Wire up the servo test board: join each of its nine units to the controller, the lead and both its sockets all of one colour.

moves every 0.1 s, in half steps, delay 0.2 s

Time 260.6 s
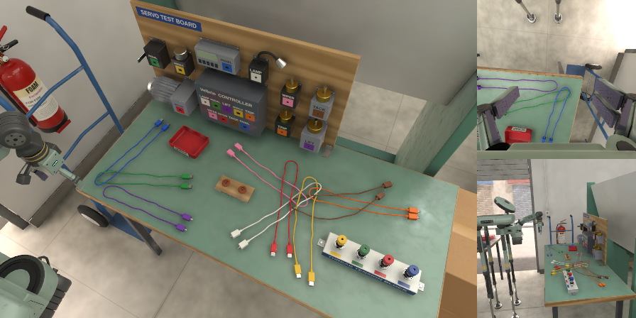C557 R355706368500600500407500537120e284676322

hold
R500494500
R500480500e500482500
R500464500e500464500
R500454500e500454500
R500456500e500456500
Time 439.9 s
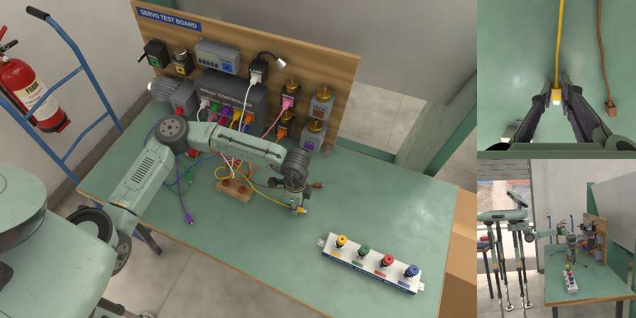C557 R531748364508600497534500594017e440686394

R499472498
R497440499
R490410498502494499500e488450495
R480392496500488500500e483438493
R466382495500482500500e472436494
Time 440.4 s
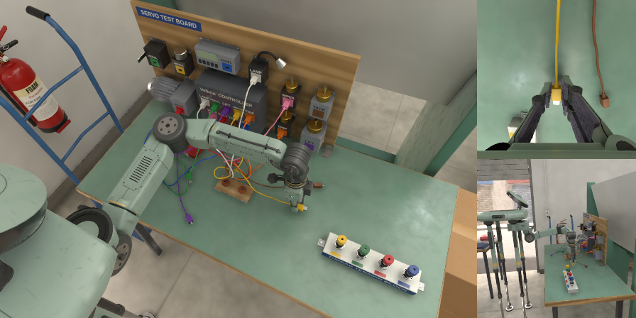C557 R530737363508600497533500595017e439680393

R453384496498480501500e464438496
R439386499498476501500e450440498
R428396505499474503500e439444499
R418408510501472502500
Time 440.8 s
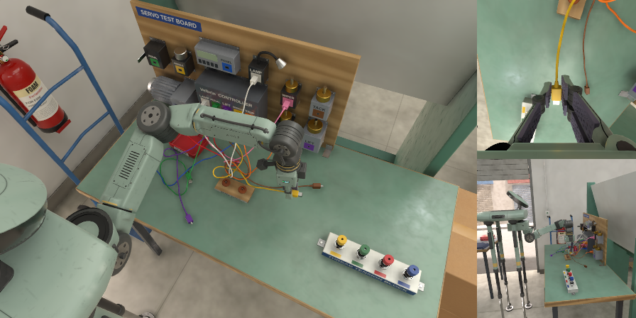C557 R520711363509600498518500598017e430666393

R408414517499470503500e427478510
R398424524498468501500e420492513
R394434533498468501500e407486506
R390446539499466503500e399482499
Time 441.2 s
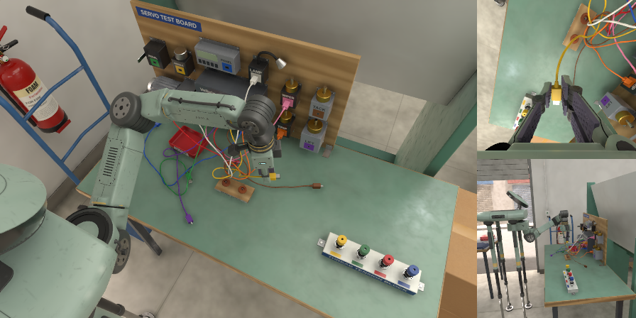C557 R501692366510600500496500600017e414660394

R388456545499466503500e394486495
R388468554499464503500e394496493
R389478560499464503500e392500485
R387488570499464503500e385500475
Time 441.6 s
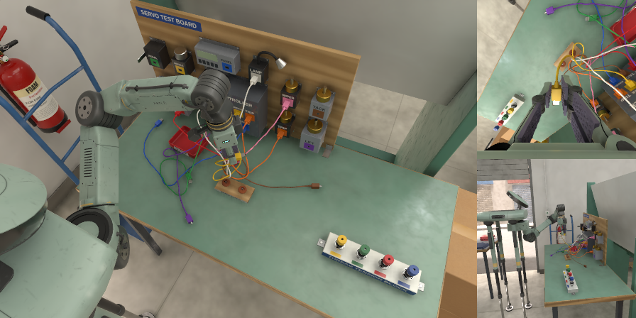C557 R477682376509600502471500596017e391657393

R393496576499464503500e394506472
R400504581499464503500e408518477
R405512588501464502500e420526479
R412518593500466500500e432528480
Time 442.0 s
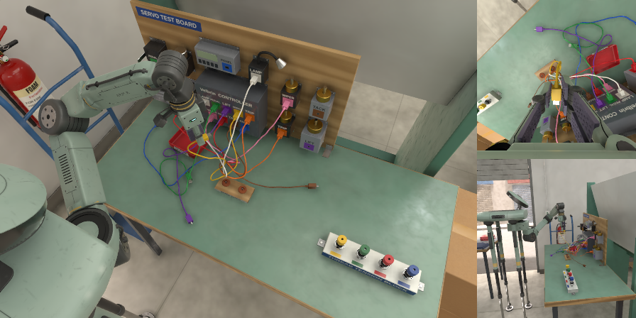C557 R454681392508600504446501584017e368659388

R417522598500468500500e440522479
R422528604501468502500e450512476
R430530606501470502500e467510483
R437530610503472501500e482516496
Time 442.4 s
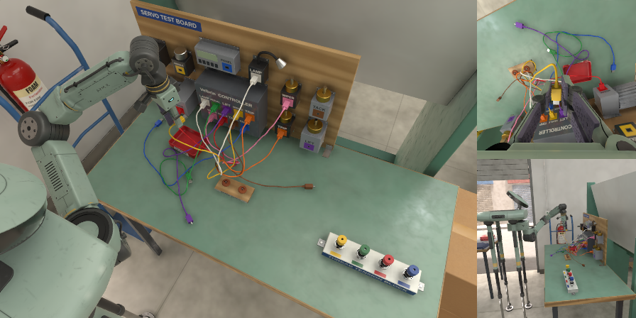C557 R436685412507600505427501569017e355664384

R443530614503474501500e494518505
R453528620503476501500e512514514
R467524622503478501500e530510523
R490516619503482501500e552504532
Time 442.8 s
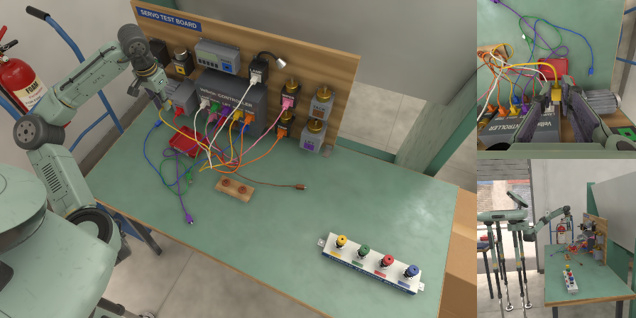C557 R424691437505600506415501553017e354668384

R509508612503488501500e573498539
R523502587503494501500e572494533
R525500559
R516498532
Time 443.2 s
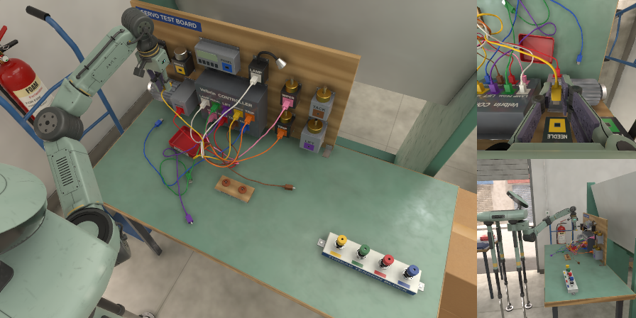C557 R424694459505600506410502544017e368668392

R508500512
hold
hold
R504498509504500498500
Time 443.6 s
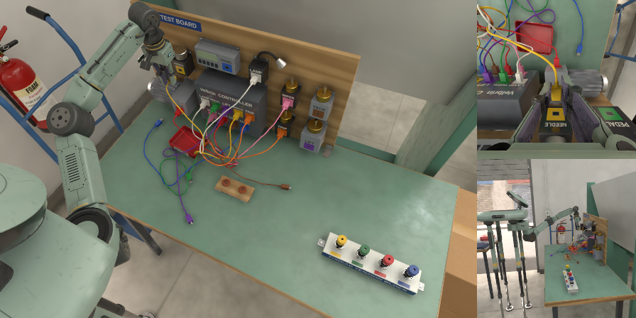C557 R426693463504600507410501544017e372667393

R512498519505498497500
R513500521
R511500521502500499500
R509500518
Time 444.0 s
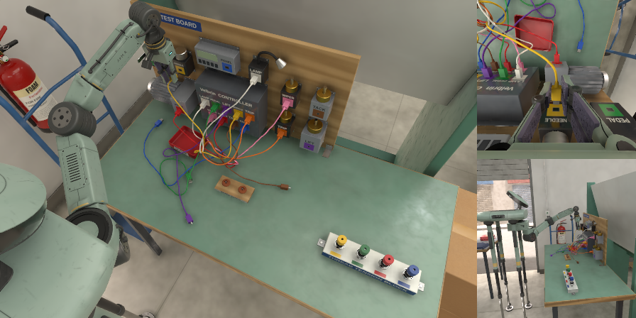C557 R427693466505599509410501543017e374668394

R508500516
R508500516503500501500
R509500518
R512500523
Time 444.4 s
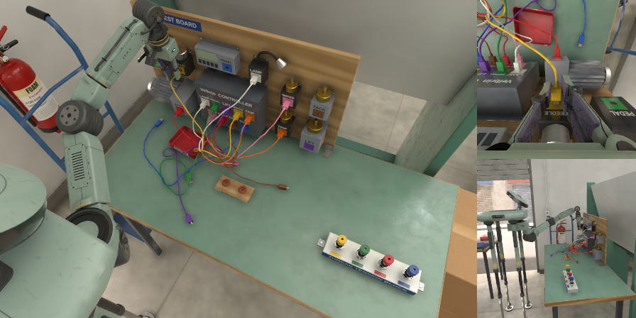C557 R429693470505599510410500544017e378668396

R512500523
R511500521
hold
hold
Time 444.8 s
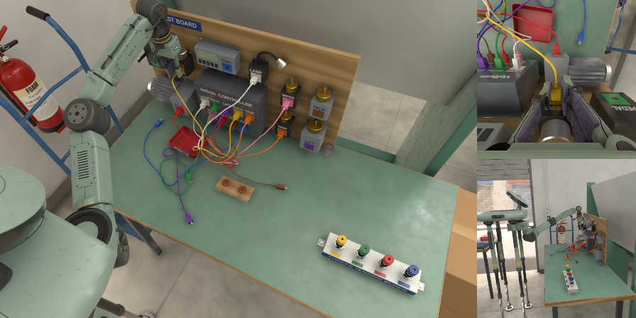C557 R430693472504600508410500543017e383668397

R506500513
R503500505
R498500496
R497500495
hold
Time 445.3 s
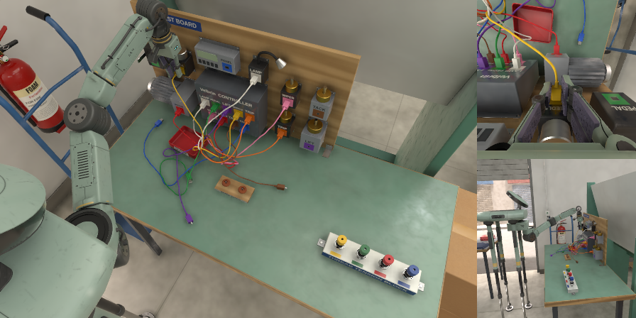C557 R430693472505599510410500543017e381668396

hold
R498498496497500499515
hold
hold
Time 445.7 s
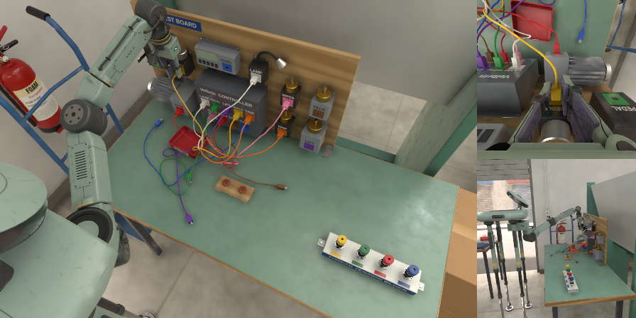C557 R430693472506599511410500543017e380668396

hold
R498498496
R490484480e478488487
R480470461e461480479
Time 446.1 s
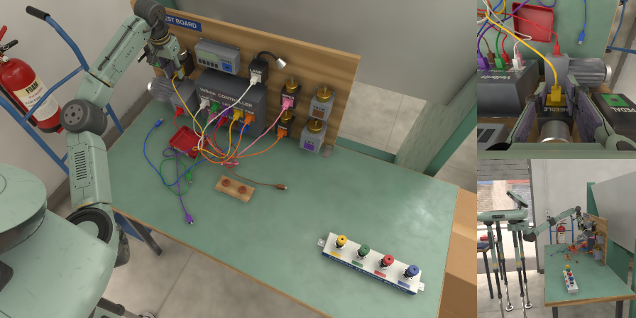C557 R430693471506599510410501543032e380668396

R470462439e441480471
R463462427e430484468
R466470432e437488469
R474480448
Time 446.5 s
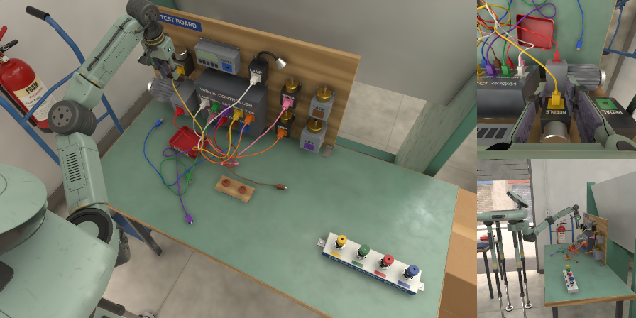C557 R425687461506599511410501543032e368664390

R486492471
hold
hold
hold
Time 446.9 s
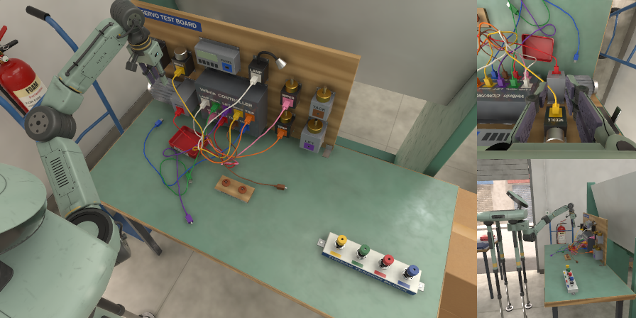C557 R420683452506599511410501543032e361663387

B500498500
B498493500
R502500499 B496485500
B494477500
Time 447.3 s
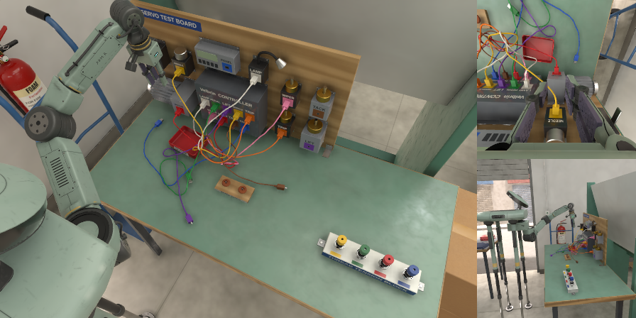C557 R421683452506599510410501543032e363663386

B493471500
B492467500
B491464500
B491462500
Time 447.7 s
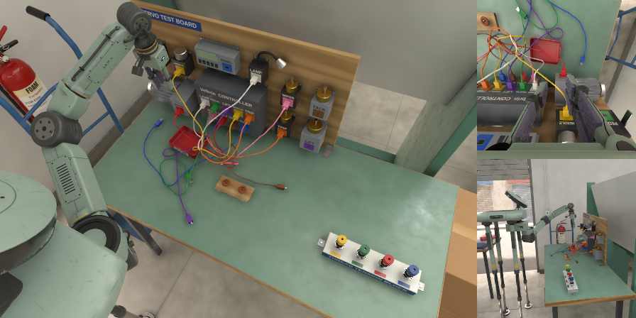C557 R431683443506599510410501543032e372663378

B491461500
B491464500
B491467501
B493472501
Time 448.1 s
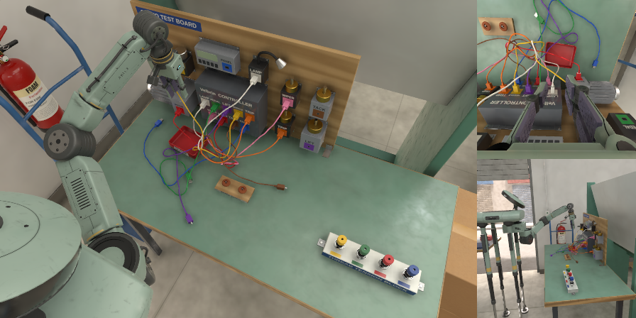C557 R442683434506599510410501543032e385663367

B495478500
B496485499
B498492500
hold
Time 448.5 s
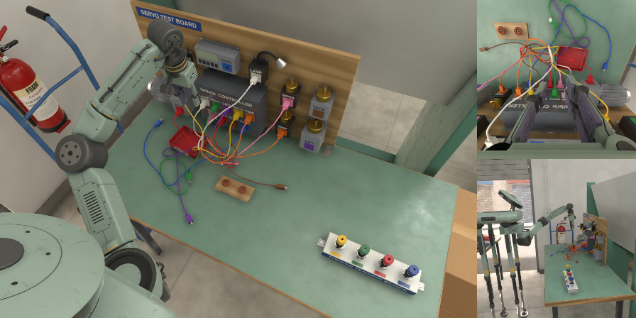C557 R452683426506599510410501543032e393663361

hold
hold
hold
hold
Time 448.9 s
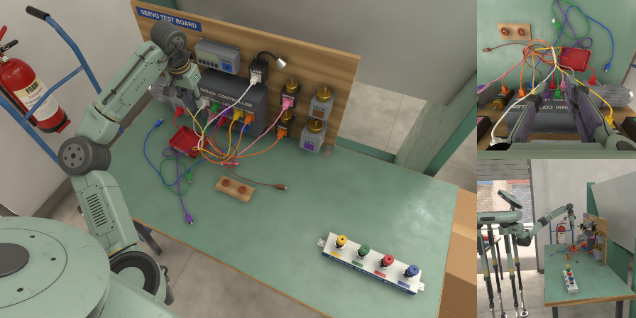C557 R452683425506599510410501543032e393663360

hold
R498502496
R496514478
R493526454500504500500
R489538434500522500500
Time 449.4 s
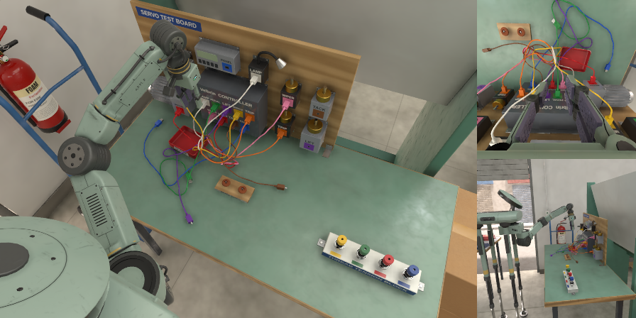C557 R452684424506599510410501543032e391664360

R487544424500540500500e436520465
R488544428498552501500e439510459
R489542434496558502500e454516470
R491538442496560502500e461510470
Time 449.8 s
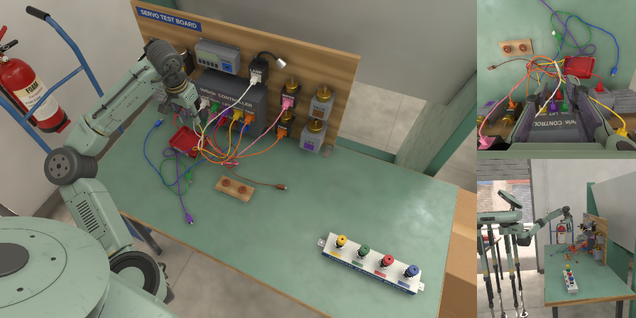C557 R449692410507599510420500560032e378668353

R492534448497558499500e467512474
R492532448498560501500e469508473
R493532450498560501500e472508476
R492532453498560501500e476520483
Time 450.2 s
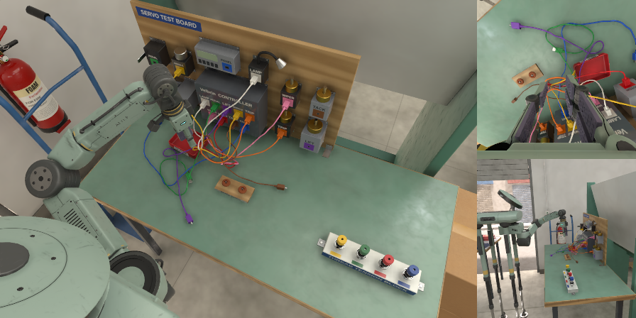C557 R447701396510599505459500591032e370671347

R493530454498558501500e478516482
R494530456500558500500e478508478
R492530457500558500500e481518485
R491534455498560501500e483512484
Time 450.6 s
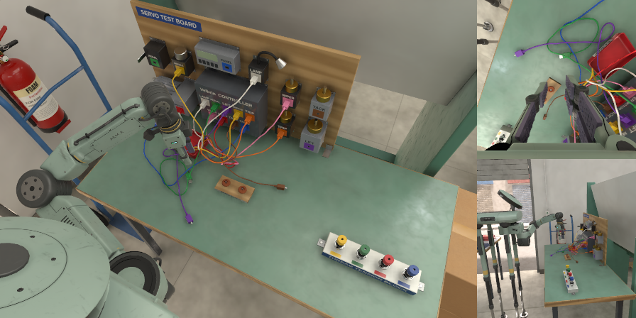C557 R446707387510600500497500600032e365674342

R492534457498558501500e483502479
R493534454500558500500e484518486
R492538453500558500500e485534492
R491542451501558502500e482518482
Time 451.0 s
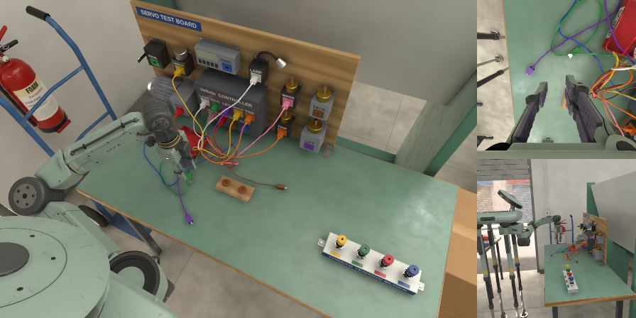C557 R444714378509600496540500591032e361677338

R492548448501558502500e483512479
R491556446500556500500e480534483
R491566446500550500500e479552486
R494562461500532500500e486546489
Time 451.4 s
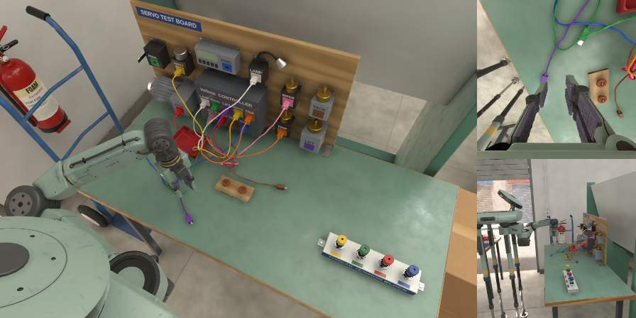C557 R442724367506600494575500566032e357683335

R496550475e488534490
R499528489498502501500e494516496
hold
R500500500500500500500
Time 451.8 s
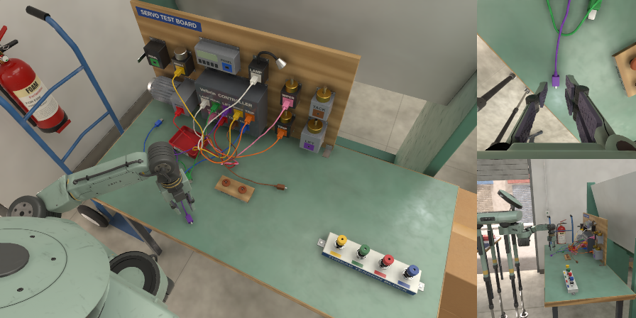C557 R441736359505600493587500549032e355690333

hold
R499502503
R499518503
R499534503
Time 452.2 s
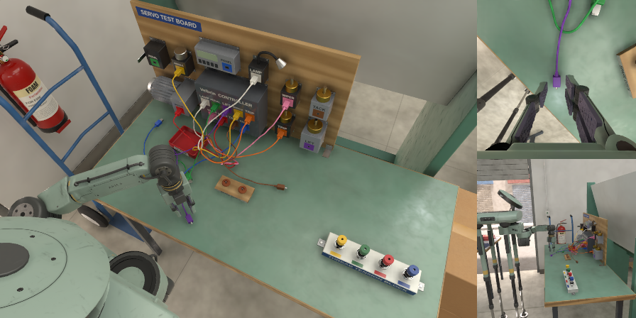C557 R441737359504600493587500549032e355690333

R499542503
R500540500
R500532500
R500520500e499504498
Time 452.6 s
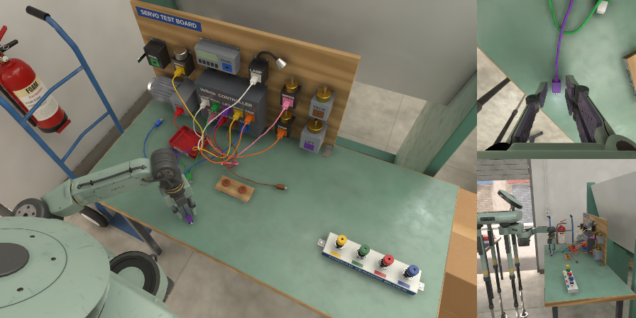C557 R441745360504600492587500549032e354695333

R500510500
hold
hold
R500498500500500500468
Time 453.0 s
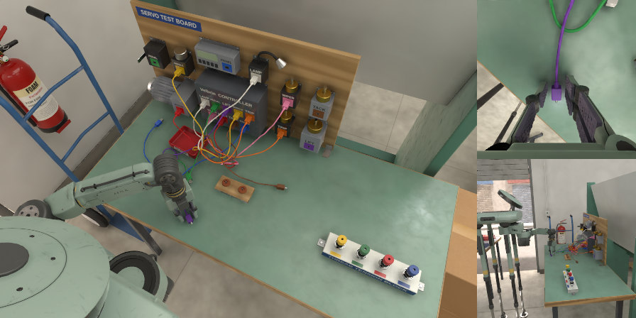C557 R441748359504600492587500549032e354696333

hold
hold
hold
hold
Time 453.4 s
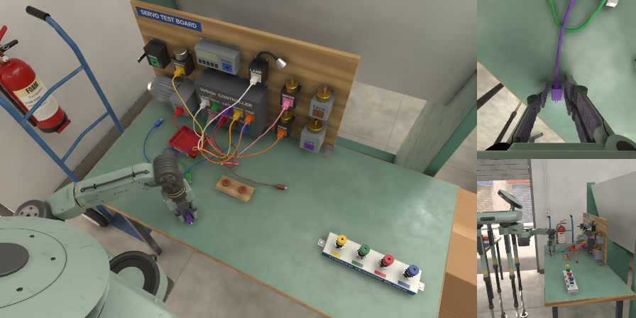C557 R441748359504600492587500549018e354696333

hold
hold
hold
R502472499
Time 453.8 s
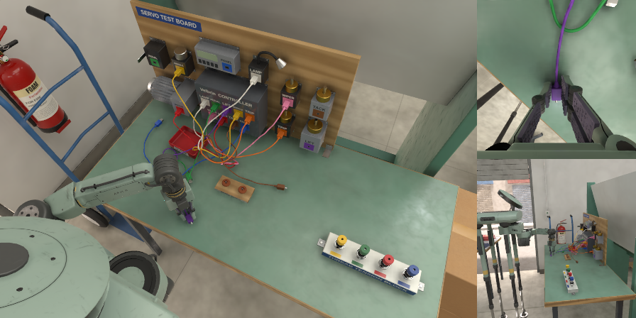C557 R441748359504600492587500549017e354696333

R505440497500496500500
R515410495500486500500e512442510
R525392492500474500500e521424514
R540382487498464501500e527412518
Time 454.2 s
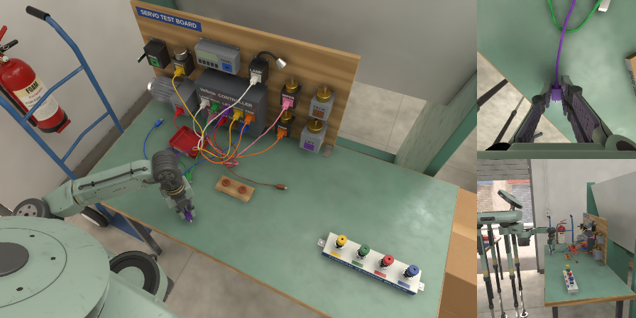C557 R442739359505600493586500552017e355689334

R553382485497456499500e540402518
R569386486497450499500e551394517
R581396487499444498500e563410529
R594408491500440500500e578444557
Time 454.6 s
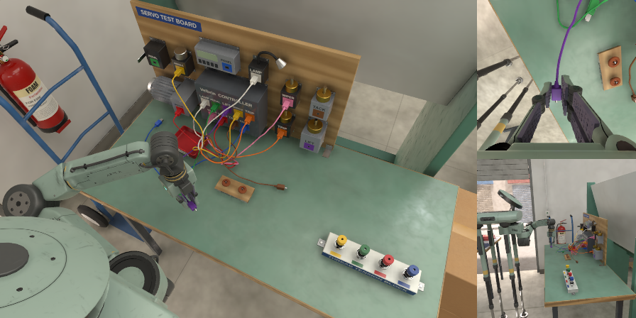C557 R451714357506600495568500574017e364668337

R603422496499438498500e593460570
R609446504499438498500e603478576
R617464511499436498500e614490577
R619490519500436500500e617498569
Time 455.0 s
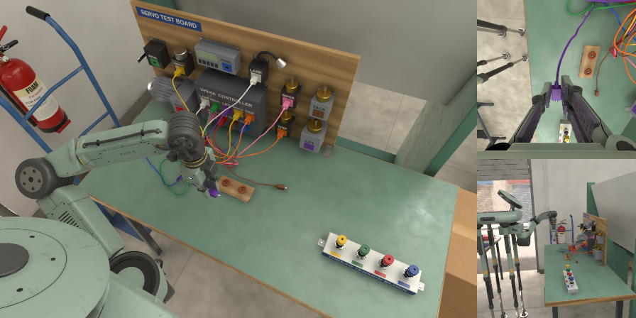C557 R472695355508600498529500596017e383658351

R616510527502436499500e614504557
R616524536501436497500e611516552
R614536541501436497500e609522544
R608544551502438499500e602514530
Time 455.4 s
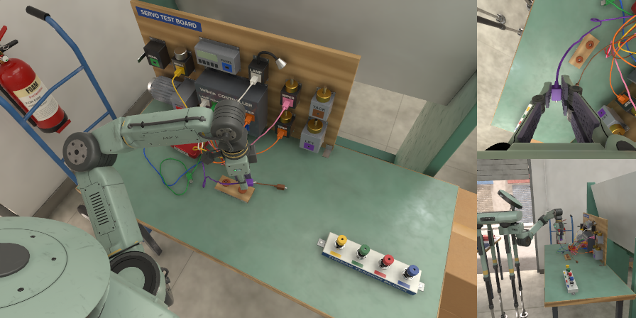C557 R497693360508600501482500598017e409659364

R607546563502438499500e603526527
R592550577504440498500e589532521
R579562586502444499500e576530513
R560580584502450499500e555532511
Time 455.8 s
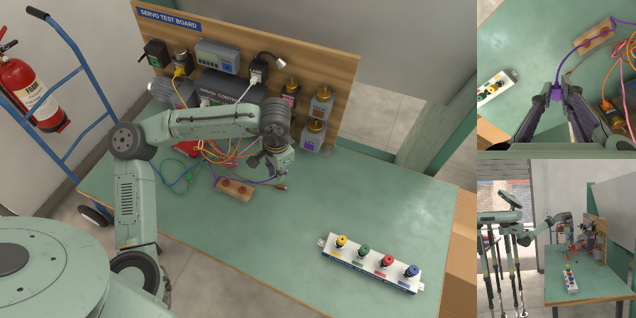C557 R520702371506600504440500580017e431664370

R546598578504454498500e542542513
R538600575504462498500e538548513
R534592572502472499500e538548510
R529564564502486499500e536536504
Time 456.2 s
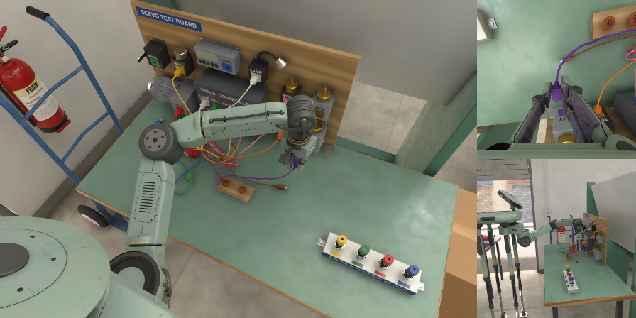C557 R533720388504600507415500553017e443672372

R523536551502496499500e530524501
R513514530e515510499
R504506512
hold
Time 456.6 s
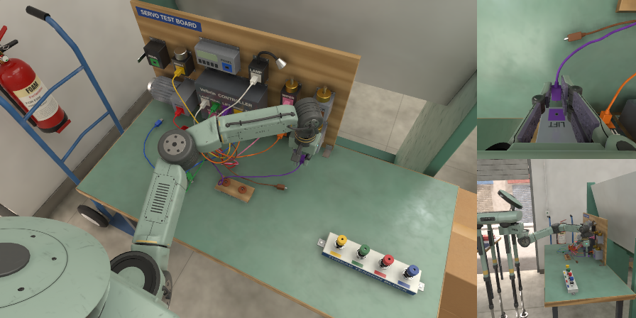C557 R539731401504600507411500545017e450677373

R498502501
hold
hold
hold
R500502500
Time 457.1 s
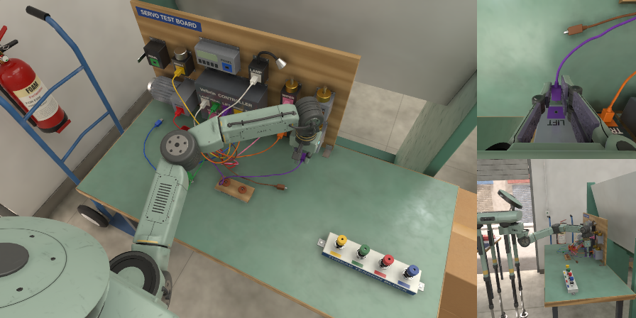C557 R539731401504600508411500545017e449677373

hold
hold
hold
R506500513500498500500
R513500525
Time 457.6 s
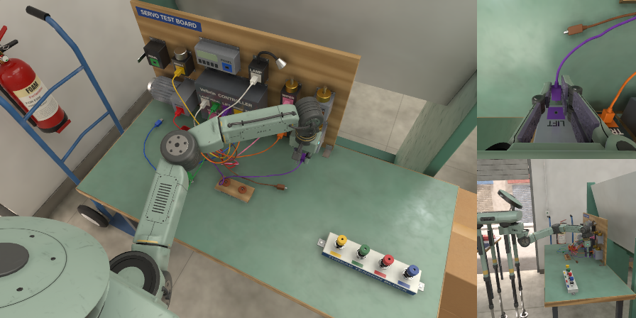C557 R539732402504600508411500545017e449677373

R513500527
R509498522
R509498518
R508500516
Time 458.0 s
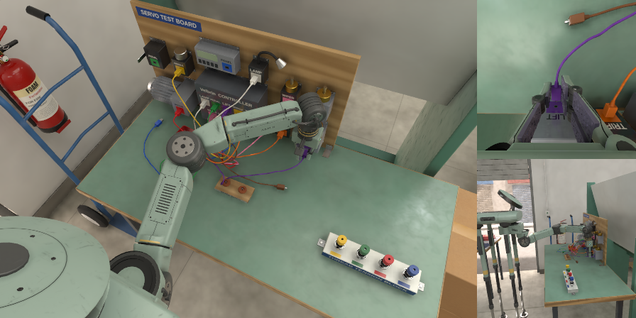C557 R541732406504600508410500544017e454679372

R508502516
R508500516
R508500521
R509500522
